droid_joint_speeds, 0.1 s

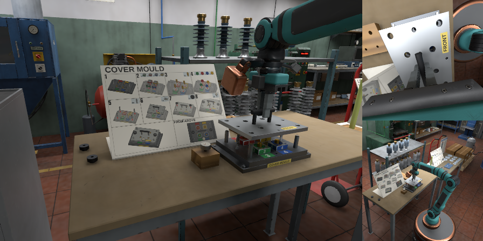R joints 25 -17 116 0 81 -100, 444 -174 136, 0 0 -100, -97 25 0, 14. Base. Camera 81 434 315, 75 -60 -30, -62 -78 1

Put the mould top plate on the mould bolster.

[0.00, 0.00, 0.02, 0.00, -0.02, 0.00, 0.99, 0.000, 0.000, 0.00]
